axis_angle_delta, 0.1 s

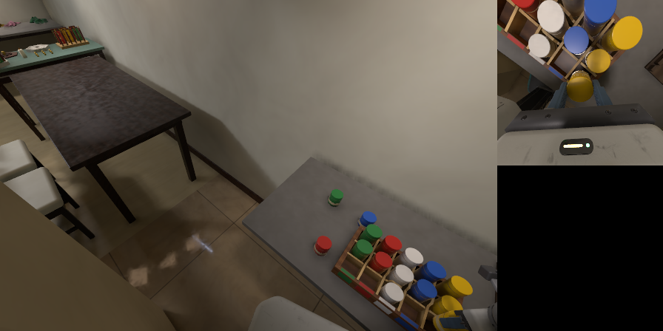R 303 -241 129, 13 7 -99, 45 -89 -1, 47. Base. Camera -2 184 773, 64 30 -71, 42 -91 0

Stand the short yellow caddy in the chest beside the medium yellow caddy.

position: 0.0 0.0 -0.9; rotation: -0.95 -0.18 -0.27 0.2; gripper: 4.0
base: 0.0 0.0 0.0
